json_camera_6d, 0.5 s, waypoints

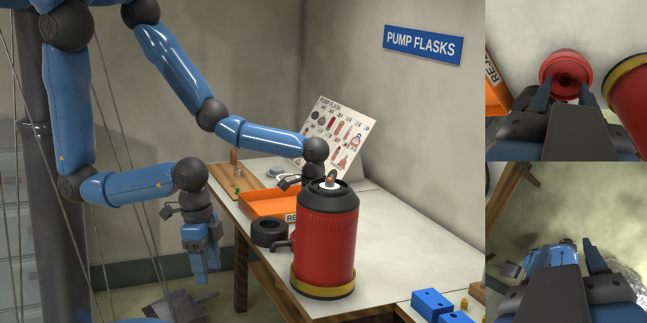R -76 240 1193, 14 95 27, -34 30 -89, 60. L 191 182 1528, -2 95 33, 7 33 -94, 51. Base. Camera 735, 2 -94 -33
{"right": {"position": [-0.076, 0.240, 1.193], "rotation": [0.930, -0.036, -0.366, -0.339, 0.301, -0.891], "gripper": 0.060}, "left": {"position": [0.191, 0.182, 1.528], "rotation": [0.997, -0.004, 0.075, 0.073, 0.326, -0.942], "gripper": 0.051}, "base": [0.000, 0.000, 0.000]}

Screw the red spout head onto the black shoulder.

{"right": {"position": [-0.076, 0.240, 1.193], "rotation": [0.930, -0.036, -0.367, -0.339, 0.301, -0.891], "gripper": 0.060}, "left": {"position": [0.191, 0.202, 1.535], "rotation": [0.997, -0.005, 0.076, 0.073, 0.326, -0.942], "gripper": 0.079}, "base": [0.000, 0.000, 0.000]}
